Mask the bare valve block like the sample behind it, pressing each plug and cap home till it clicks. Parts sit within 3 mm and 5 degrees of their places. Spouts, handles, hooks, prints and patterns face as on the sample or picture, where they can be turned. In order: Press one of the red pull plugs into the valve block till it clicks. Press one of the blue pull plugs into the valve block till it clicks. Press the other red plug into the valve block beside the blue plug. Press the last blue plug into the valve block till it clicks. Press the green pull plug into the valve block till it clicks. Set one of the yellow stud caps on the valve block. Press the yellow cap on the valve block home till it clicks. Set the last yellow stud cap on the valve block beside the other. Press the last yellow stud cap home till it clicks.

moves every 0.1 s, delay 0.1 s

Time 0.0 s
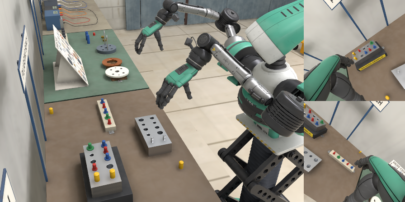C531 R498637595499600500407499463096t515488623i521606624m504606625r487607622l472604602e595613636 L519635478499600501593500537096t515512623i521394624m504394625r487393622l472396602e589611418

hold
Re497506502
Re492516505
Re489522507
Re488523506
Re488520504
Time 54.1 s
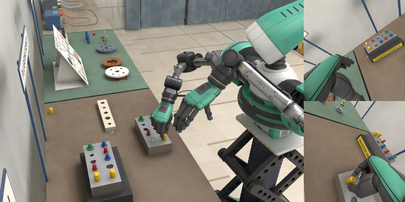C531 R513698510499600497453497412007t515531624i515563626m507543570r490540562l479540556e545662615 L532635445499600501593500537096t515512623i521394624m504394625r487393622l472396602e612619399

R500482500500502500500t500494500i500505500m500500501r500500501
R498473501500506500500m500500502r500500502l500500502
R495466503501510500500i499504500l500499502
R488462508501511500500m499500502r500500502l500499502
R480463513500511500500i500501500m499500502r500500502l500500502
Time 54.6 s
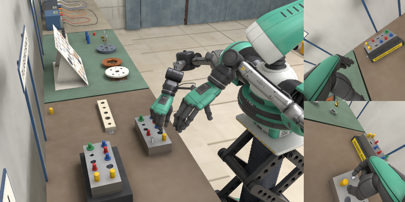C531 R512687511498600497445497416016t515525624i515568626m507543572r490540564l478539557e543659614 L532635445499600501593500537096t515512623i521394624m504394625r487393622l472396602e612619399

R473468518500511500500
R468474522500512500500m500500501
R466481523500512500500
R466487522500511500500
R472491519500508500500
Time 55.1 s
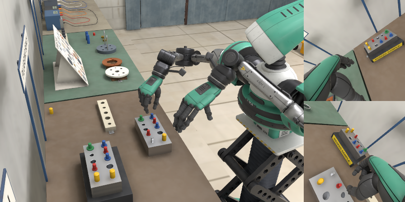C531 R497671521498600497429497430016t515525624i515569626m506543574r490540566l478539559e542654614 L532635445499600501593500537096t515512623i521394624m504394625r487393622l472396602e612619399

R479495514501504501500e501494503
R489497508
hold
R500500500500501500500
hold
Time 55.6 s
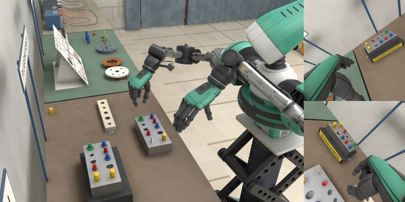C531 R488668527497600498423497436017t515525624i515569626m506543574r490540566l478539559e542652615 L532635445499600501593500537096t515512623i521394624m504394625r487393622l472396602e612619399

R500500500500500500500
hold
hold
B501494504
B504483512
B507470520
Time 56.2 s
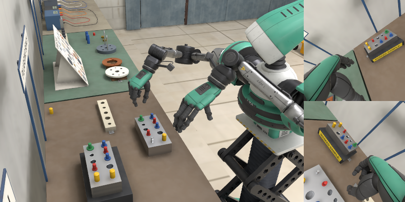C531 R488668527497600498423497436017t515525624i515569626m506543574r490540566l478539559e541652615 L533635445499600501593500538096t515512623i521394624m504394625r487393622l472396602e612619399

B510459527
B513451533
B515444538
B516440541
B517439543
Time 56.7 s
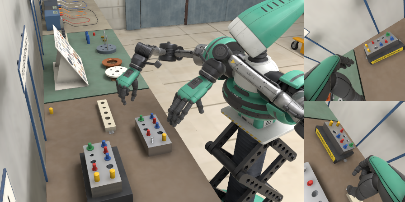C531 R473668531498600498431497428017t515525624i515569626m506543574r490540566l478539559e517652624 L527635455499600501588501547096t515512623i521394624m504394625r487393622l472396602e611619417

B516440542
B515442540
B514447536
B512456530
B508466523
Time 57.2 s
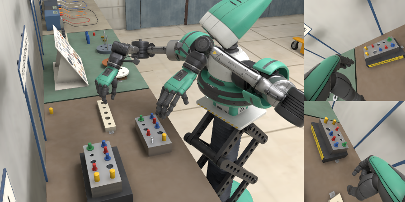C531 R450668533498600497444497417017t515525624i515569626m506543574r490540566l478539559e476652633 L516635467499600500579500561096t515512623i521394624m504394625r487393622l472396602e605619445

R503499497 B505477516
B503488508
hold
hold
hold
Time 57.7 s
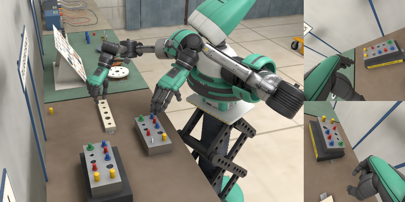C531 R445668533498600497447497415017t515525624i515569626m506543574r490540566l478539559e469652633 L513635469499600500577500564096t515512623i521394624m504394625r487393622l472396602e604619450

hold
hold
R492503506
R484506510500501500500
R475509516500504500500
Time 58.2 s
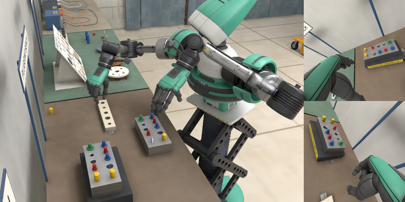C531 R443669534498600497447497415017t515525624i515569626m506543574r490540566l478539559e470652635 L513635469499600500577500564096t515512623i521394624m504394625r487393622l472396602e604619450

R469511520500506500500
R462514525500507500500
R458516527500508500500
R457517528500508500500
R458517527500507501500
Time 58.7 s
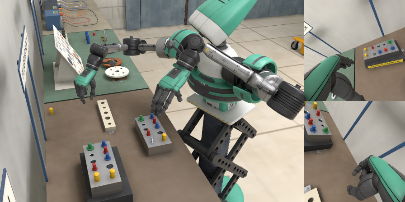C531 R426676545499600498438497422017t515525624i515569626m506543574r490540566l478539559e473651641 L513635469499600500577500564096t515512623i521394624m504394625r487393622l472396602e604619450

R458517527500507501500
R458518528500507501500
R458518527500507501500
R458519527500507500500
R458519527500508500500
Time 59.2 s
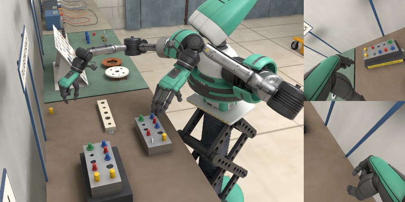C531 R400686561498600498427497431017t515525624i515569626m506543574r490540566l478539559e473653641 L513635469499600500577500564096t515512623i521394624m504394625r487393622l472396602e604619450

R458519526500508501500e495504489
R459520526500507501500
R460521525500507501500
R466521521500507501500
R472519517500507501500
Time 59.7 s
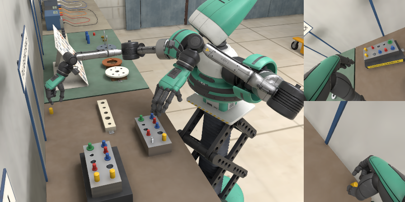C531 R380697574498600498419497441017t515525624i515569626m506543574r490540566l478539559e471655635 L513635469499600500577500564096t515512623i521394624m504394625r487393622l472396602e604619450

R482515511501505501500
R490512505501503501500
R496506501
hold
hold
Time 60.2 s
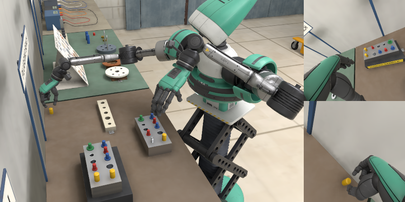C531 R371705580498600498415497447017t515525624i515569626m506543574r490540566l478539559e469658628 L513635469499600500577500564096t515512623i521394624m504394625r487393622l472396602e604619450

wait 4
R500500499
hold
hold
hold
R501506500
R501512500t501503500i500496500
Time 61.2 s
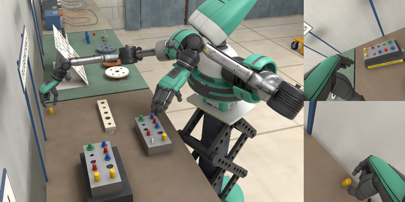C531 R371705579497600498415497447017t515525624i515569626m506543574r490540566l478539559e469658628 L513635469499600500577500564096t515512623i521394624m504394625r487393622l472396602e604619450

R501513500t501505500i500494500
R500511500t500505500i500494500
R500506500t500505500i500493500
Rt500504500i501493500
Rt500504500i501493500
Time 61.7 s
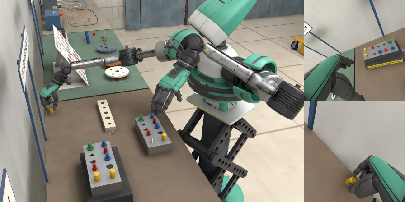C531 R371710579497600498415497447007t515530625i516561626m506543574r490540566l478539559e469660627 L513635469499600500577500564096t515512623i521394624m504394625r487393622l472396602e604619450

R501499500t500503499i500495498
R504495498t501508497i501492496m500500498r500501498l501500499
R508490496t501513496i502489495m500500497r500500497l501500497
R518486490500498500500m500500497
R529486484500497500500m500500497r500500497l501500497
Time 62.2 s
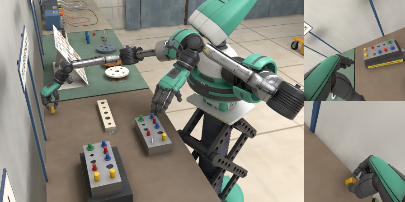C531 R375707577497600498416497446005t515531624i516559625m506544571r490540563l479539557e470659631 L513635469499600500577500564096t515512623i521394624m504394625r487393622l472396602e604619450

R538487478500497499500m500500497r500500497
R544487475500496499500m500500497r500500497l500500498
R546488474500496500500
R547489473499497499500t502512497m500500497r500500497l500500498
R547489473499497499500e505490512
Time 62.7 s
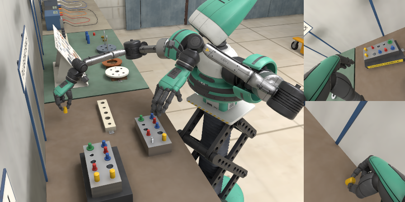C531 R398700564497600498419496441005t515531624i516559625m506544567r491540559l479540554e475655643 L513635469499600500577500564096t515512623i521394624m504394625r487393622l472396602e604619450

R547489473500496499500m500500497r500501498l500501498e503491508
R547490473500496499500e501493504
R546491473500496499500m500501498r499501499l500501499e500498501
R546491473500496499500
R547491473500496499500
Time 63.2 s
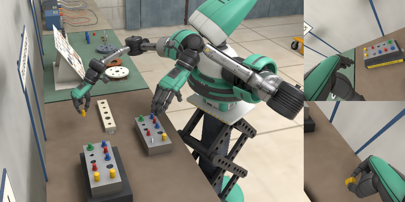C531 R424695550497600498423497436006t515531624i516559625m506545564r490541557l478541552e476652645 L513635469499600500577500564096t515512623i521394624m504394625r487393622l472396602e604620450

R547491472500497500500m500500499r500502499l500501499
R546491473500497500500
R546492473500496499500
R546493473500496499500
R547493473500496500500
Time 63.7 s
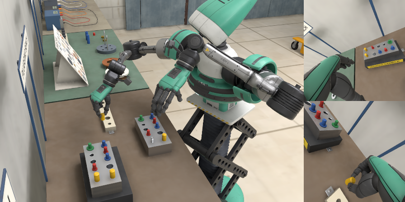C531 R447691537498600498427497432006t515531624i516559625m506545563r490542556l478542551e473656640 L513635469499600500577500564096t515512623i521394624m504394625r487393622l472396602e604620450

R547493473500496500500
R547493473500497500500e491513466
R547494473501497499500e491511461
R547495473501496499500
R547496473500496500500
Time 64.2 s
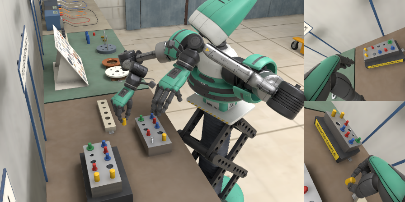C531 R472687522498600498432497427006t515531624i516559625m506545563r490542556l478542551e469663623 L513635469499600500577500564096t515512623i521394624m504394625r487393622l472396602e604619450

R547496473500496500500
R546497473500496500500
R540499477500497500500
R532502482500497500500
R521504488
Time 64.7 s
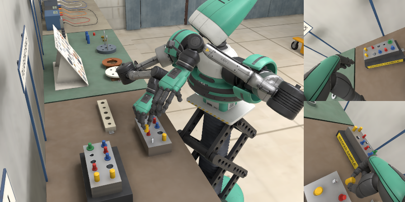C531 R497687508498600498437497422006t515531624i516559625m506545563r490542556l478542551e470670595 L513635469499600500577500564096t515512623i521394624m504394625r487393622l472396602e604619450

R512505493500498500500
R505504497
R502502500
hold
hold
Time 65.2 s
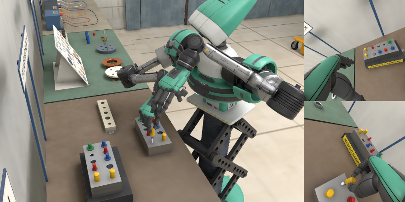C531 R501688506498600498438497421006t515531624i516559625m506545563r490542556l478542551e471671592 L513635469499600500577500564096t515512623i521394624m504394625r487393622l472396602e604619450

R499502500
R499504499499500499500
R499504499
R499504500t503512496i501490497
R500505500
R500506500
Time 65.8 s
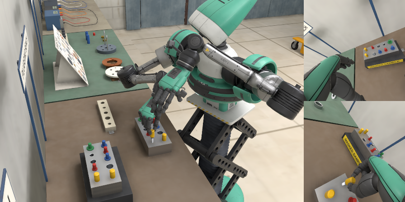C531 R500690506499600497438497421006t516532624i516560625m506545563r490542556l478542551e471673594 L513635469499600500577500564096t515512623i521394624m504394625r487393622l472396602e604619450

R500506500
R500507501t500510497i502488496e500499502
hold
hold
hold
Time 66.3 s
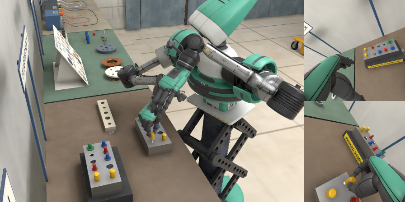C531 R500693506499600497438497421005t517532624i516560626m506545563r490542556l478542551e471673595 L513635469499600500577500564096t515512623i521394624m504394625r487393622l472396602e604619450

R501505500
R501510500t500508498i501491498
R500510500t500503499i500497499
R500507500t500499500i500501500
R500504500t500499500
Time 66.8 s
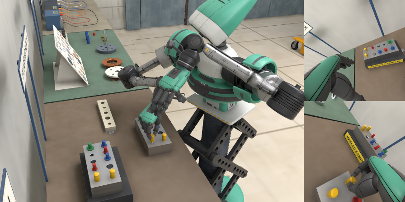C531 R501696506499600497438497421006t516532624i515561626m506545563r490542556l478542551e472674596 L513635469499600500577500564096t515512623i521394624m504394625r487393622l472396602e604619450

R500500500t500498500i500502500
R500492501t501498500i500502500
R500485500t500494500i499507500m500500502r500499501l500499501
R497485496r500497503l500500503
R494489491t499497500m500499507r500498506l500499503
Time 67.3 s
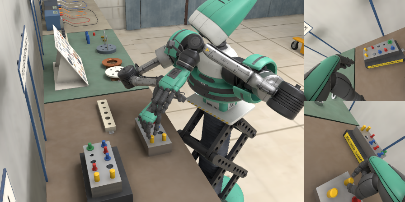C531 R500694506499600497438497421012t517528624i515564626m506545563r490542556l478542551e472673595 L513635469499600500577500564096t515512623i521394624m504394625r487393622l472396602e604619450

R493496490m500499504l501498506
R493503491t499500500m500498505r500500503l501499503
R496508495m500499504r500500502l500500503
R499511499r500500502l500500502
R501512501r500500502l500499503
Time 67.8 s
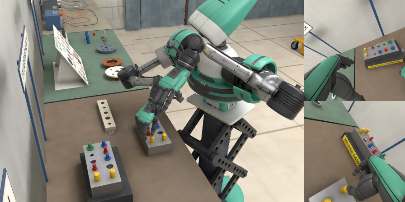C531 R497693501499600497438497421016t515525624i515569626m507542570r490540563l478540557e472673593 L513635469499600500577500564096t515512623i521394624m504394625r487393622l472396602e604619450

R500515501m500501502r500500502
R499516500t499499501r500500502
R498515500
R498506500m500501501
R499497501t500497502e498495498
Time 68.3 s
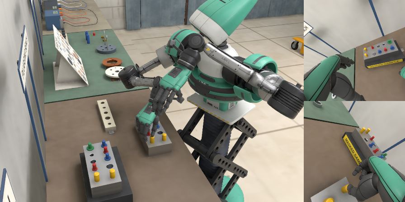C531 R498694502500600497438497421015t515527623i515569626m507543573r490540566l478539560e472673593 L514635470499600500577501564096t515512623i521394624m504394625r487393622l472396602e604620450

R504495507
R510497514t500501501i500495500
R509508513t500506500i500493500
R505517507t500507499i501492499
R502513501t500507499i501492499
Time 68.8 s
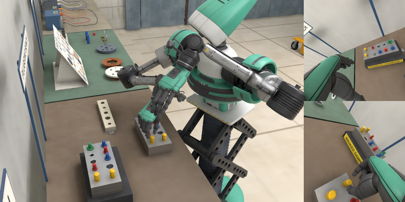C531 R500695506499600497438497421014t515526625i515566626m507544574r490540566l478539560e471673595 L513635469499600500577500564096t515512623i521394624m504394625r487393622l472396602e604620450

Rt500505500i500498500
R500501500t500504500i500499500
Rt501502499i501496499
R500499501t501506498i502491498m500500498r500501498l501500498
Rt501509497i502487496m500500497r500500497
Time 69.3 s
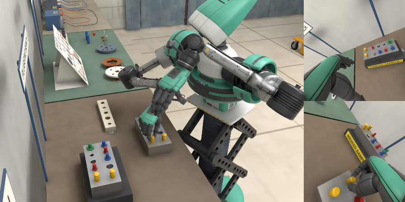C531 R501698506499600497438497421006t515532625i515562626m507544574r490540566l478539560e472675597 L513635469499600500577500564096t515512623i521394624m504394625r487393622l472396602e604619450

R500499500t501509497m500500497r500500497l501501497
Rt501511497i502486496m500500497r500500497
Ri502487496m500500497r500500497l501500497
Rm500500497r500500497l500500498
Rt500508498i501490497
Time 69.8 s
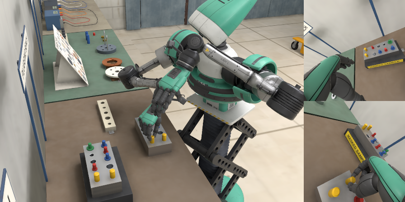C531 R501698506499600497438497421005t515533624i516561626m507544569r490540561l479540556e472675597 L513635469499600500577500564096t515512623i521394624m504394625r487393622l472396602e604619450

Rt500503499i500497499m500500501r500500501l500500501
R500500500t500499500i500501500m500500502
R500499500t500499500i500501500
R500497500t500498500i500502500
R500490500t500498500i500502500
R500482501t500494500i500507500m500500501r500500501l500500501
R499473502t500493500i500508500m500500502r500500502l500500502
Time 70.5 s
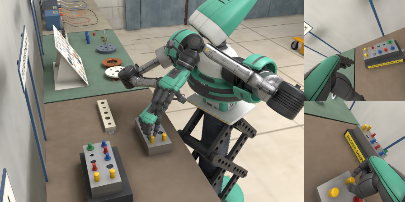C531 R501696506499600497438497421009t515530624i515563626m507544570r490540562l479540556e472674596 L513635469499600500577500564096t515512623i521394624m504394625r487393622l472396602e604620450

R496466504t500499500i499501499
R491462511t500497500i499503499m499500502r500500502l500500502e493482499
R486462517t500492500i500508500r500500502e491480508
R483468522t500486500i500514500m500500502
R481476524t500489500r500500502l500500501e492482524
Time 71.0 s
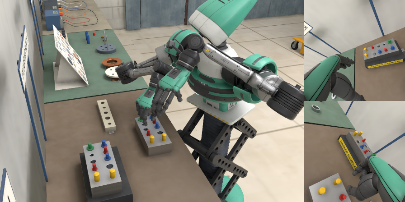C531 R497678510499600497438497421020t515523624i515571625m506544573r490540564l479539559e468667596 L513635469499600500577500564096t515512623i521394624m504394625r487393622l472396602e604619450

R483483520e493480525
R488489514e496485519
R494495507
R498499503
hold
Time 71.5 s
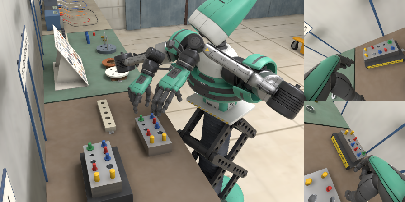C531 R490670520499600497438497421036t515512624i515582625m507544574r490540566l478539560e465659607 L513635469499600500577500564096t515512623i521394624m504394625r487393622l472396602e604619450

hold
hold
hold
hold
hold
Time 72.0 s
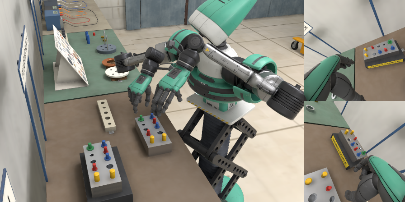C531 R489670520499600497438497421036t515512624i515582625m507544574r490540566l478539560e465659607 L513635469499600500577500564096t515512623i521394624m504394625r487393622l472396602e604619450

hold
hold
hold
hold
hold
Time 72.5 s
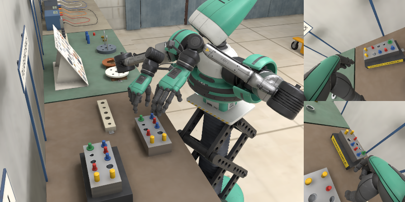C531 R489670520499600497438497421036t515512624i515582625m507544574r490540566l478539560e465659607 L513635469499600500577500564096t515512623i521394624m504394625r487393622l472396602e604619450

done
